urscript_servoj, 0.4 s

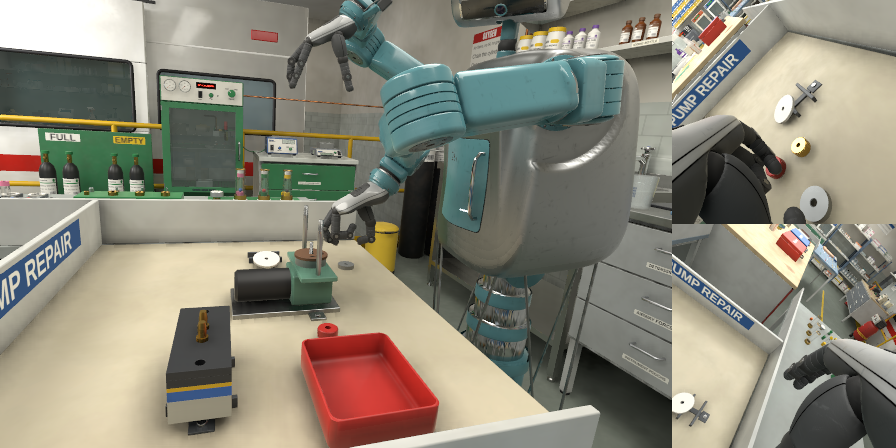R joints 129 21 -83 106 -96 96 -96, 464 -33 369, 0 0 -100, 100 0 0, 96, tips 15 -12 123, 21 106 124, 4 106 125. L joints 91 22 -109 129 38 -97 121, 401 66 46, 0 0 -100, -99 -16 0, 24, tips 16 -20 107, 16 -74 108, 6 -44 74. Torso joints 264. Base. Camera 535 834 284, -13 -96 -24, -99 12 6
servoj([2.2429, 0.3616, -1.4424, 1.8444, -1.6725, 1.6816, -1.6721]) # right
rq_move(0) # right
set_thumb([0.015, -0.012, 0.123]) # right
set_index([0.021, 0.106, 0.124]) # right
set_middle([0.004, 0.106, 0.125]) # right
servoj([1.5853, 0.3823, -1.9047, 2.2432, 0.6583, -1.6900, 2.1099]) # left
rq_move(192) # left
set_thumb([0.016, -0.020, 0.107]) # left
set_index([0.016, -0.074, 0.108]) # left
set_middle([0.006, -0.044, 0.074]) # left
set_torso([0.264])
set_base([0.000, 0.000, 0.0000])

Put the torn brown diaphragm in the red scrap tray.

servoj([1.5886, 0.3819, -1.8985, 2.2450, 0.6657, -1.6936, 2.1067]) # left
rq_move(169) # left
set_thumb([0.017, -0.012, 0.118]) # left
set_index([0.014, -0.085, 0.120]) # left
set_base([0.000, 0.000, -0.0003])
